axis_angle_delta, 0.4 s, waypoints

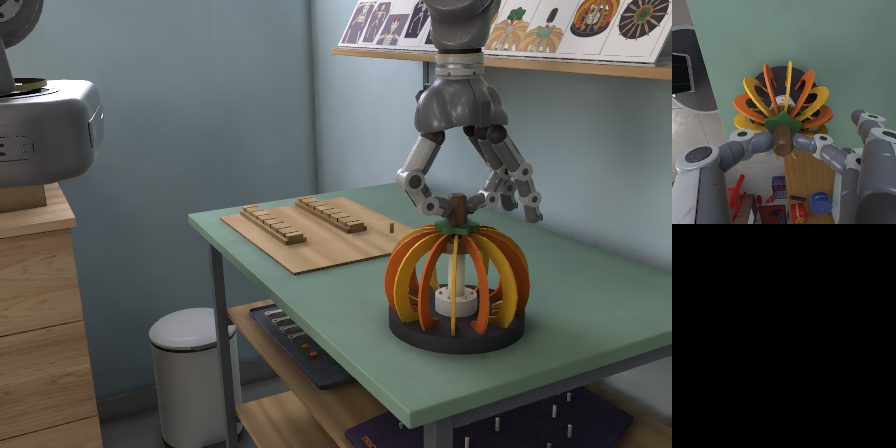R 602 17 160, 1 0 -100, 100 7 1, 20, tips 0 -24 157, 30 96 175, 0 19 160, -30 95 176. Base. Camera 232 -800 414, 23 93 -29, 97 -25 -3

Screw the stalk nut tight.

position: -0.1 -0.1 0.0; rotation: 0.00 0.00 -1.00 50.2; gripper: 0.5; thumb: 0.0 1.5 -0.9; index: 0.0 -0.2 0.1; middle: 0.0 -2.5 -1.5; ring: 0.0 0.0 0.0
base: 0.0 0.0 0.0
